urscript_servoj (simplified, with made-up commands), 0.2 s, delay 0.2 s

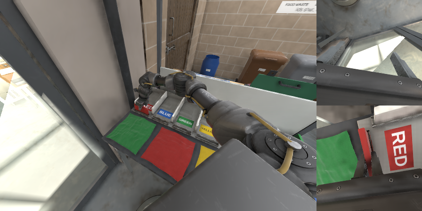R joints 83 23 -98 55 -60 0 -87, 708 -241 54, 26 15 -95, 50 -87 0, 11. L joints -9 129 18 129 -67 33 146, 355 436 335, 0 0 -100, 0 100 0, 110. Torso joints 797. Base. Head -32 43. Camera 121 -43 643, 62 -38 -68, -52 -85 0
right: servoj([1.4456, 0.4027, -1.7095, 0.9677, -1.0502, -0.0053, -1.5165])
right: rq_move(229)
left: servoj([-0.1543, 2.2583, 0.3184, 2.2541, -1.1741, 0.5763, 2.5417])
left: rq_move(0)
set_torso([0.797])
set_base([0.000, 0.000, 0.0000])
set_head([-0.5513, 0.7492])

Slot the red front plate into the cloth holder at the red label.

right: servoj([1.4287, 0.3950, -1.7152, 0.9480, -1.0316, -0.0045, -1.5267])
right: rq_move(255)
set_base([0.000, 0.000, -0.0001])
set_head([-0.5494, 0.7491])
